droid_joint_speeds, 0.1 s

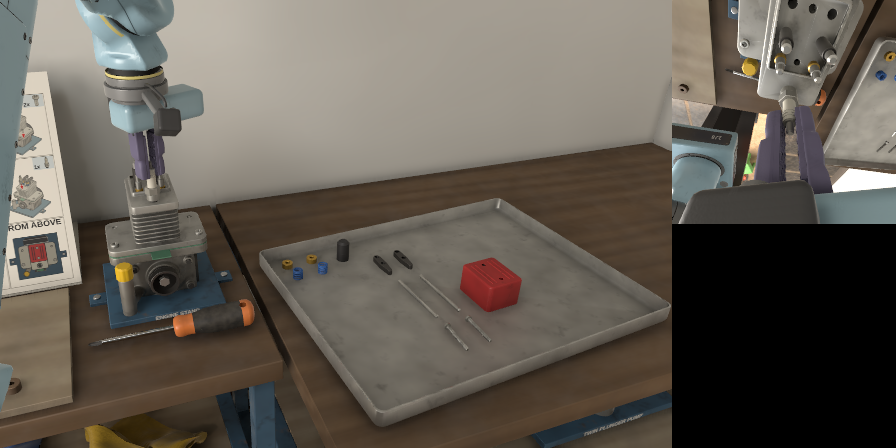R joints 31 25 13 96 -26 71 -62, 525 -189 200, 0 0 -100, 44 -90 0, 9. Torso joints 478. Base. Camera -201 -146 507, 81 -33 -48, -36 -93 3

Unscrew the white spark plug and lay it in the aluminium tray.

[0.26, 0.05, 0.39, -0.02, -0.30, 0.12, -1.88, 1.00, 0.000, 0.000, 0.000, 0.00]
